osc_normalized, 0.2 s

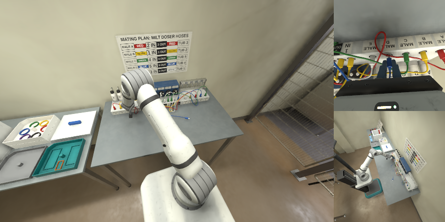R 751 205 83, 73 -5 -68, 8 100 1, 13. Base. Head -17 47. Camera 0 127 747, 65 -20 -73, -29 -96 0

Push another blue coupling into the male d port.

[-0.058, 0.035, 0.000, 0.000, 0.000, 0.000, 0.99, 0.000, 0.000, 0.000, 0.000, 0.000]
